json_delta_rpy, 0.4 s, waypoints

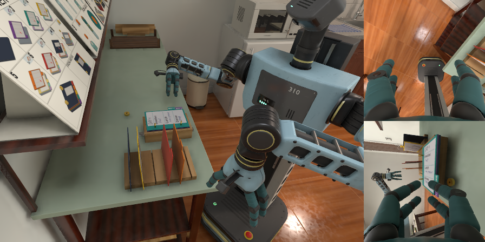R 234 -438 916, 60 73 -32, -15 -29 -94, 13, tips 19 -14 131, 19 15 131, -19 15 131, -19 -15 131. L 500 114 982, 0 0 -100, 0 -100 0, 112, tips 19 66 131, 19 -66 131, -19 -66 131, -19 66 131. Base. Camera 816 231 1449, -55 -56 -62, -74 67 6

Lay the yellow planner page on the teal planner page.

{"right": {"position": {"x": 59.6, "y": 30.6, "z": 39.3}, "rotation": {"roll": -17.9, "pitch": -1.9, "yaw": 18.3}, "thumb": {"thumb_x": 0.0, "thumb_y": -0.6, "thumb_z": -0.3}, "index": {"index_x": 0.0, "index_y": -0.2, "index_z": -0.1}, "middle": {"middle_x": 0.0, "middle_y": 0.1, "middle_z": -0.2}, "ring": {"ring_x": 0.0, "ring_y": -0.2, "ring_z": 0.1}}, "left": {"position": {"x": 0.3, "y": 0.3, "z": -0.2}, "rotation": {"roll": -0.1, "pitch": 0.0, "yaw": 0.0}}, "base": {"forward": 0.1, "left": 0.0, "turn_left": 0.0}}
